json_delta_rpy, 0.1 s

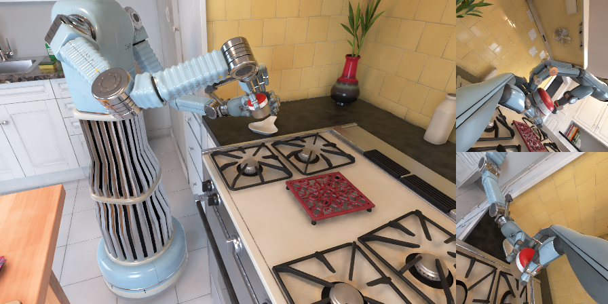R 588 -145 1116, 37 11 -92, -10 99 8, 79, tips 16 41 128, 25 136 127, 7 136 127, -11 137 123, -28 140 106. L 601 -135 1080, 18 -98 -2, -91 -16 -38, 60, tips 17 -51 129, 25 -127 128, 6 -128 128, -11 -121 122, -28 -124 106. Camera 619 -966 1428, -12 84 -53, 99 14 0

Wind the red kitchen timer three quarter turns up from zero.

{"right": {"position": {"x": 0.1, "y": 0.1, "z": 0.0}, "grip": 0.69, "thumb": {"thumb_x": 0.0, "thumb_y": 2.3, "thumb_z": 0.0}, "index": {"index_x": -0.5, "index_y": -2.5, "index_z": 0.0}, "middle": {"middle_x": 0.0, "middle_y": -2.5, "middle_z": 0.0}, "ring": {"ring_x": 0.0, "ring_y": -2.5, "ring_z": 0.0}, "little": {"little_x": 0.0, "little_y": -2.5, "little_z": 0.0}}, "left": {"position": {"x": 0.1, "y": 0.1, "z": 0.0}, "grip": 0.42}}
